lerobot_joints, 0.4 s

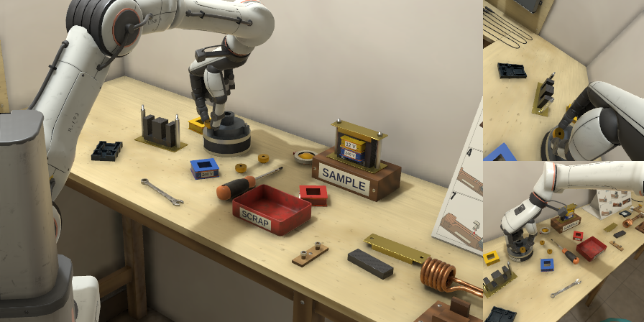R joints 42 33 75 18 75 -107, 640 -339 87, 1 -2 -100, 87 48 0, 8, tips 23 45 176, 22 86 178, 9 62 95, -14 57 85, -30 58 76. Torso joints 371. Base. Camera -1066 -262 799, 90 -8 -43, -8 -100 1
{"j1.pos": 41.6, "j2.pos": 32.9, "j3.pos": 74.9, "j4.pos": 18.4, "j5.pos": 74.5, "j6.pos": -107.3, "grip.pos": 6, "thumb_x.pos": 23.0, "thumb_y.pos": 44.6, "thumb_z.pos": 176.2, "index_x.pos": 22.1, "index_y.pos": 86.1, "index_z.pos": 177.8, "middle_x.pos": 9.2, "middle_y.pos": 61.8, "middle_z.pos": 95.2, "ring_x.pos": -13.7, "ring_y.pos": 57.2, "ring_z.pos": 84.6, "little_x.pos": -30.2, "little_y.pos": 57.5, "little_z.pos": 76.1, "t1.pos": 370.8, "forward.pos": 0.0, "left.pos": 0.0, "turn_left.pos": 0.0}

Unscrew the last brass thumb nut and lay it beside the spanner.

{"j1.pos": 41.2, "j2.pos": 48.6, "j3.pos": 49.2, "j4.pos": 0.7, "j5.pos": 109.9, "j6.pos": -140.2, "grip.pos": 0, "thumb_x.pos": 22.1, "thumb_y.pos": 55.4, "thumb_z.pos": 173.3, "index_x.pos": 23.4, "index_y.pos": 75.1, "index_z.pos": 174.9, "middle_x.pos": 9.3, "middle_y.pos": 62.8, "middle_z.pos": 90.3, "ring_x.pos": -14.6, "ring_y.pos": 59.5, "ring_z.pos": 80.7, "little_x.pos": -30.2, "little_y.pos": 58.5, "little_z.pos": 73.1, "t1.pos": 370.8, "forward.pos": 0.0, "left.pos": -0.1, "turn_left.pos": 0.0}
